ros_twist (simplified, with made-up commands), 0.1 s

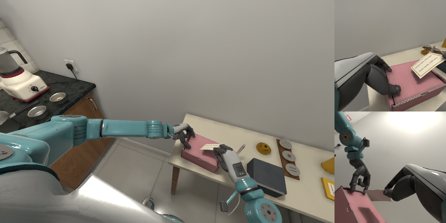R 424 -33 974, 63 51 -58, 45 37 81, 0, tips 16 37 124, 17 46 124, 7 45 62. L 470 77 894, 0 -65 -76, -100 2 -2, 31, tips 15 -15 125, 15 -79 126, 6 -43 74. Base. Camera 108 34 1468, 62 30 -73, 43 -90 0

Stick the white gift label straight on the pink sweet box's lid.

right_twist: {linear: {x: 0.064, y: 0.086, z: -0.024}, angular: {x: 0.00, y: 0.00, z: 0.18}}
right_gripper: {position: 0.000}
right_thumb: {thumb_x: 0.000, thumb_y: 0.000, thumb_z: 0.000}
right_index: {index_x: 0.000, index_y: 0.000, index_z: 0.000}
right_middle: {middle_x: 0.000, middle_y: 0.000, middle_z: 0.000}
left_twist: {linear: {x: 0.002, y: 0.014, z: 0.040}, angular: {x: 0.00, y: 0.00, z: 0.00}}
left_gripper: {position: 0.015}
left_thumb: {thumb_x: 0.000, thumb_y: -0.045, thumb_z: 0.000}
left_index: {index_x: 0.000, index_y: 0.039, index_z: 0.000}
left_middle: {middle_x: 0.000, middle_y: 0.000, middle_z: 0.000}
cmd_vel: {linear: {x: 0.000, y: 0.000}, angular: {z: 0.00}}
